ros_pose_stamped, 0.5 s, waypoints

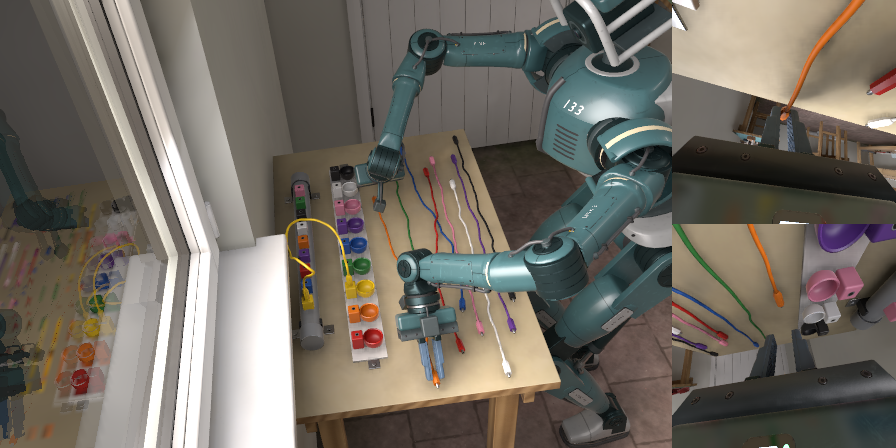R 511 -147 83, 7 -66 -75, 100 8 2, 23. L 472 402 36, -2 67 -74, -100 -7 -3, 12. Base. Camera 604 1211 1182, 1 -74 -67, -99 9 -11
right_pose: {position: {x: 0.5111, y: -0.1474, z: 0.0833}, orientation: {x: 0.636, y: 0.686, z: -0.233, w: 0.265}}
right_gripper: {position: 0.0226}
left_pose: {position: {x: 0.4716, y: 0.4021, z: 0.0360}, orientation: {x: -0.686, y: 0.634, z: 0.251, w: 0.255}}
left_gripper: {position: 0.0115}
base: {forward: 0.0000, left: 0.0000, turn_left: 0.000}

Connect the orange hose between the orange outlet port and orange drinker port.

right_pose: {position: {x: 0.5124, y: -0.1407, z: 0.0612}, orientation: {x: 0.616, y: 0.688, z: -0.259, w: 0.283}}
left_pose: {position: {x: 0.4716, y: 0.4012, z: 0.0293}, orientation: {x: -0.678, y: 0.630, z: 0.273, w: 0.262}}
left_gripper: {position: 0.0000}
